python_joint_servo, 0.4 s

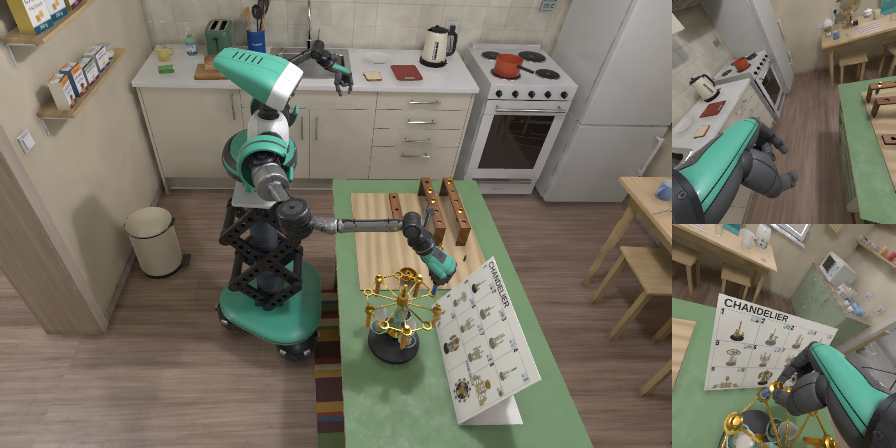R joints 104 74 -90 65 79 -64 24, 559 -600 290, 4 8 -100, 86 -50 -1, 2, tips 15 34 124, 16 57 126, 7 45 62, -10 43 56, -22 42 51. L joints 122 113 -78 134 87 -90 54, 327 404 380, 13 -23 -97, -87 -50 0, 16, tips 15 -25 124, 15 -69 126, 6 -43 74, -10 -40 66, -22 -39 59. Torso joints 290. Base. Camera 193 -1431 1278, 5 73 -68, 100 -3 4
right.servo_j([1.818, 1.291, -1.566, 1.128, 1.381, -1.119, 0.417])
right.gripper.move(0.002)
right.move_thumb(0.015, 0.034, 0.124)
right.move_index(0.016, 0.057, 0.126)
right.move_middle(0.007, 0.045, 0.062)
right.move_ring(-0.010, 0.043, 0.056)
right.move_little(-0.022, 0.042, 0.051)
left.servo_j([2.121, 1.981, -1.364, 2.346, 1.526, -1.567, 0.945])
left.gripper.move(0.016)
left.move_thumb(0.015, -0.025, 0.124)
left.move_index(0.015, -0.069, 0.126)
left.move_middle(0.006, -0.043, 0.074)
left.move_ring(-0.010, -0.040, 0.066)
left.move_little(-0.022, -0.039, 0.059)
torso.move(0.290)
base.move(0.000, 0.000, 0.000)

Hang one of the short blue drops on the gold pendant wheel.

right.servo_j([1.726, 1.314, -1.581, 1.160, 1.387, -1.018, 0.448])
right.gripper.move(0.000)
right.move_thumb(0.016, 0.045, 0.121)
right.move_index(0.018, 0.044, 0.121)
right.move_middle(0.007, 0.045, 0.063)
right.move_little(-0.021, 0.042, 0.051)
left.move_index(0.015, -0.069, 0.125)
left.move_middle(0.006, -0.043, 0.075)
left.move_little(-0.021, -0.040, 0.059)
